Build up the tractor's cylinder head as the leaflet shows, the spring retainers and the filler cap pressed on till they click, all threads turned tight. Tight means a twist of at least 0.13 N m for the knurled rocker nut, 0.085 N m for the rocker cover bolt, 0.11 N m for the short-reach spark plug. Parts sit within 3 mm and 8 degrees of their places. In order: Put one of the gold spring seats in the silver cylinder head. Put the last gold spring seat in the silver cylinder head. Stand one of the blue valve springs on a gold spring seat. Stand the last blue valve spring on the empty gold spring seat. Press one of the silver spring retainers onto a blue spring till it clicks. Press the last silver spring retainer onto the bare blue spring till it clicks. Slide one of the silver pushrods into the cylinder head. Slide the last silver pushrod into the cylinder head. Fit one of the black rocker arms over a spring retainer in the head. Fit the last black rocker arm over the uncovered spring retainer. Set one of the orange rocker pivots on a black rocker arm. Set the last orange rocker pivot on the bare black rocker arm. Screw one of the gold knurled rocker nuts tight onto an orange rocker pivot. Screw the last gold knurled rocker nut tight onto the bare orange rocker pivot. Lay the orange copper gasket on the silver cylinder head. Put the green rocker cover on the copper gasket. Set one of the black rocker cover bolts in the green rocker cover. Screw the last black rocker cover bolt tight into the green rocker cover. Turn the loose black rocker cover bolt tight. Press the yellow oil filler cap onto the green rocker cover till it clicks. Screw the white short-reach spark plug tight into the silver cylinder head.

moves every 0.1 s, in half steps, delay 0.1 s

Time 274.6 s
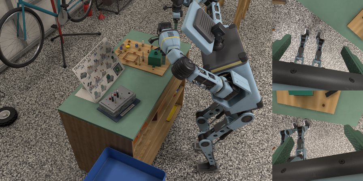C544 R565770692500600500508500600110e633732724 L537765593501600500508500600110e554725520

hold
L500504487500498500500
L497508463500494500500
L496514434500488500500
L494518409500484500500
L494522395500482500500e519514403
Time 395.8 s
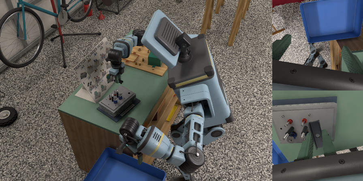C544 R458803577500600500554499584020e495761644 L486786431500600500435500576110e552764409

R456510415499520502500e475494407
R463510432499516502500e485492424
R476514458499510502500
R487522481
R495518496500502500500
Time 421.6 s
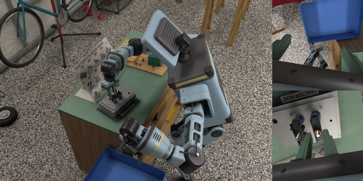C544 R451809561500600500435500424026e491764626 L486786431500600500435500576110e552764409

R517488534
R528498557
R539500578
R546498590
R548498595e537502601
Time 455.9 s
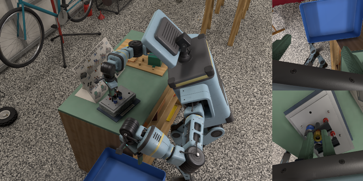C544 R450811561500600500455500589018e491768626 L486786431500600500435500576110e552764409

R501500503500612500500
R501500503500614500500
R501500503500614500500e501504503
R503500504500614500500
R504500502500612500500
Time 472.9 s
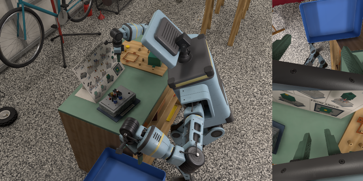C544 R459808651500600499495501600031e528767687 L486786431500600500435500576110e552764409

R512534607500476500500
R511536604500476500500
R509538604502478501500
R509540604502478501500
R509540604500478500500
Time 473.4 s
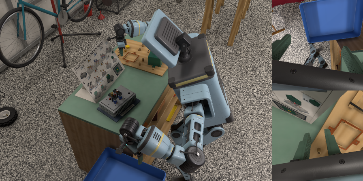C544 R462818679500600500474500597031e539770693 L486786431500600500435500576110e552764409

R510540602500478500500
R510542602502476501500
R510542602502476501500
R510540602502478501500
R509538595500480500500
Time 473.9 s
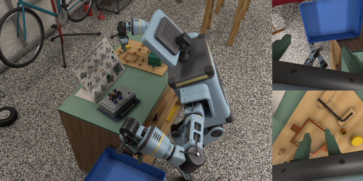C544 R464828704500600500456500590031e541772693 L486786431500600500435500576110e552764409

R507534580500482500500
R502532552502488501500
R502530525502494501500
R498518508
R499506502
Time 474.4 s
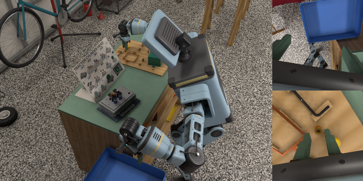C544 R466837722500600500445500583031e536775691 L486786431500600500435500576110e552764409

hold
hold
R500514500
R499528497
R499532497
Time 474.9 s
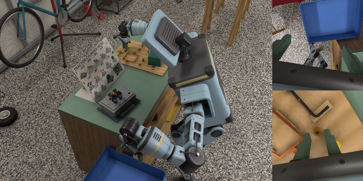C544 R466840722500600500445500583031e536776691 L486786431500600500435500576110e552763409

R498526499
R500516500
hold
hold
R500500500500498500478
hold
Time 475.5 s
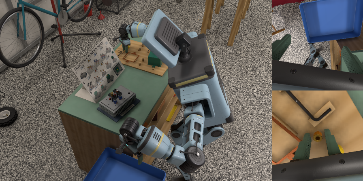C544 R466845722500600500445500583031e535778690 L486786431500600500435500576110e552764409

R500500500500500500500
hold
hold
hold
R499476497e504484506
R499452493500498500500
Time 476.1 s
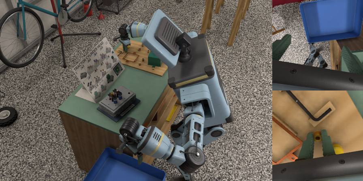C544 R466845722500600500444500583018e535778690 L486786431500600500435500576110e552764409

R499428478500494500500
R498418457500490500500
R496426432500486500500
R497442412500480500500
R496454401498478499500
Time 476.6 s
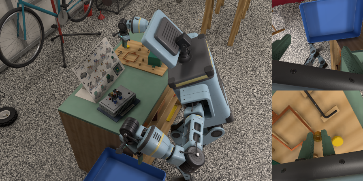C544 R465827713499600500439499579018e540772693 L486786431500600500435500576110e552764409

R495458398498478499500e504488502
R495460396498476499500e492486498
R495460398498476499500e489490495
R495462398498478499500e482494492
R495462396500478500500e475494488
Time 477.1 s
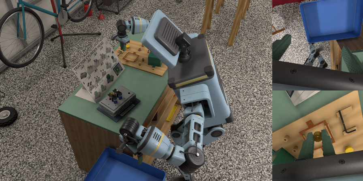C544 R464814684499600500422500563018e540768693 L486786431500600500435500576110e552764409

R494466395501476498500e466490484
R494468395501476498500
R495472394498476499500
R495474394497476501500
R495480394500476500500
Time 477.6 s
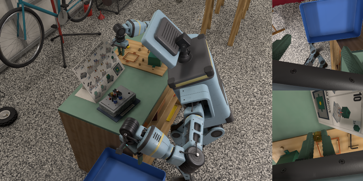C544 R463806655500600500410500544018e529767688 L486786431500600500435500576110e552764409

R495482392500476500500
R494486389500476500500e443492456
R494490389500474500500e443490451
R494496391498474499500e445494448
R495500392498476499500e445498443
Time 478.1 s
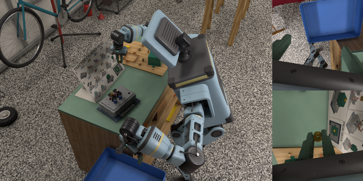C544 R461802629500600501403500525018e517765679 L486786431500600500435500576110e552764409

R495502392500476500500
R494506389500476500500
R494504391500476500500
R495508392500476500500
R495508392499474502500e459496421
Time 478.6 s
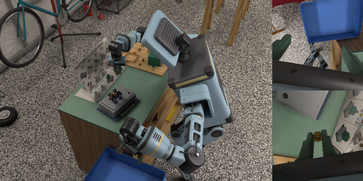C544 R460803600500600500400500502018e503766661 L486786431500600500435500576110e552764409

R495508392499476502500e465494420
R495506403498478499500
R495508420498482499500
R497516450499488502500
R499522478
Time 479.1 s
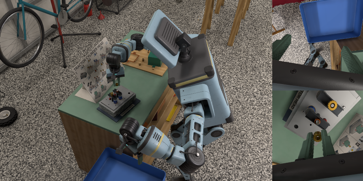C544 R459805573501600500402501481018e494765640 L486786431500600500435500576110e552764409

R500516496
hold
hold
hold
R500506500
R500512500
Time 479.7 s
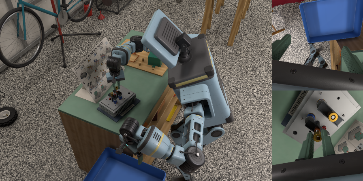C544 R458808570500600500402500479018e493767638 L486786431500600500435500576110e552764409

R500514500
R500512500500504500500
R500508500501520498500
R500502500501544498500
R498498499500572500500e500496500
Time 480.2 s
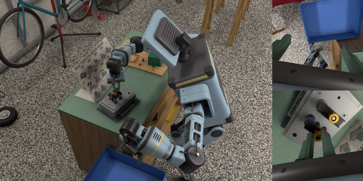C544 R458811570500600500401500485018e493768638 L486786431500600500435500576110e552764409

R498498499500594500500
R500498500500602500500
R500498500500604500500
R500498500500606500500e500500500
R500498500500604500500
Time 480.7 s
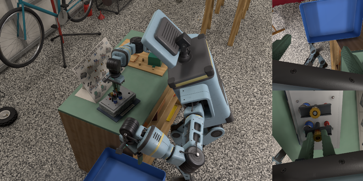C544 R458811570500600500428500570018e493769638 L486786431500600500435500576110e552764409

R500498500500606500500
R500498500500606500500
R500498500500606500500e500500500
R500498500500606500500
R500498500500604500500
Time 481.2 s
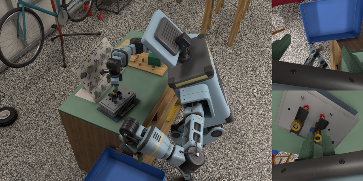C544 R458811570500600500518500598018e493770638 L486786431500600500435500576110e552764409

R500498500500604500500
R502498501500606500500e500500500
R502498501500606500500
R502498501500606500500
R500498500500602500500
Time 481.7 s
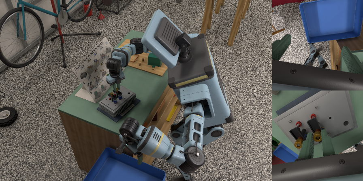C544 R458811570500600500586500550017e493771638 L486786431500600500435500576110e552764409

R501498498500584500500e500502500
R501498498500560500500
R500498500500532500500
hold
hold
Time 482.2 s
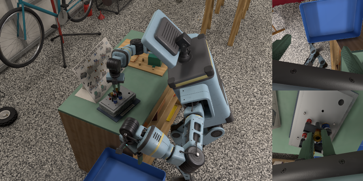C544 R458811570500600500599500487017e493772638 L486786431500600500435500576110e552764409

R500498500500476500510
R500496500500450500507
R500496500500422500500
R500500500500400500500e499490502
R500500500500390500500
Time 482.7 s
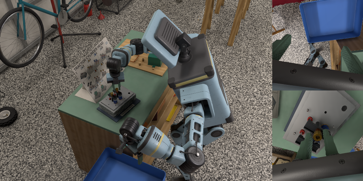C544 R458810570500600500596500529024e493771638 L486786431500600500435500576110e552764409

R500500500500388500500
R500500500500388500500
R498502499500388500500e500490500
R498500499500388500500
R498500499500388500500
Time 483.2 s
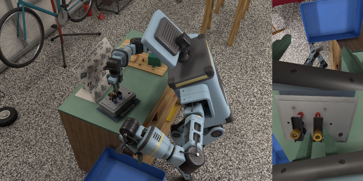C544 R458811570500600500534500594024e493770638 L486786431500600500435500576110e552764409

R500500500500388500500
R501500498500388500500
R501500498500388500500e500492500
R501500498500386500500
R500498500500388500500
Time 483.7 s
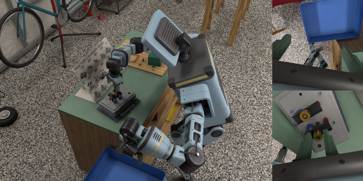C544 R458811570500600500436501577024e493769638 L486786431500600500435500576110e552764409

R500500500500388500500
R500500500499388502500e499492502
R501500498499390502500
R502500501500388500500
R502500501500388500500
